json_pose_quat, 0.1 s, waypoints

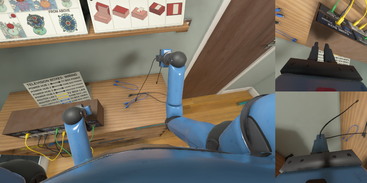R 623 -236 388, 80 8 -60, -61 8 -79, 2. L 401 255 226, 45 12 -88, -26 97 0, 22. Base. Camera 98 -12 873, 52 -9 -85, -17 -99 0
{"right": {"position": [0.623, -0.236, 0.388], "rotation": [0.351, -0.620, 0.645, -0.277], "gripper": 0.002}, "left": {"position": [0.401, 0.255, 0.226], "rotation": [0.239, -0.127, 0.962, 0.032], "gripper": 0.022}, "base": [0.000, 0.000, 0.000]}

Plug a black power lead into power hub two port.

{"right": {"position": [0.613, -0.234, 0.411], "rotation": [0.347, -0.616, 0.656, -0.266], "gripper": 0.000}, "left": {"position": [0.401, 0.256, 0.226], "rotation": [0.236, -0.129, 0.963, 0.031]}}
